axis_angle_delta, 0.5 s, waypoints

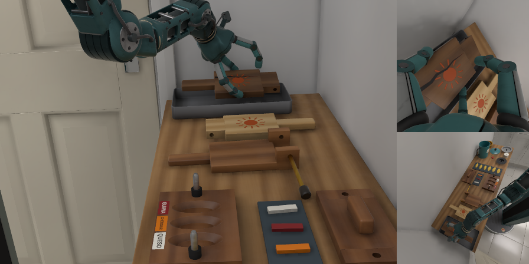R 519 359 91, 68 3 -73, 16 -98 12, 99, tips 0 -71 152, 30 17 151, -59 34 152. Base. Camera 153 -772 453, 18 90 -40, 97 -22 -5

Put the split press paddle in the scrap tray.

position: 0.0 0.1 -3.2; rotation: 0.09 -0.81 0.58 0.9; gripper: 8.5; thumb: 0.0 2.1 0.1; index: 0.0 -0.1 0.0; middle: 2.8 -1.6 -0.1
base: 0.0 0.0 0.0
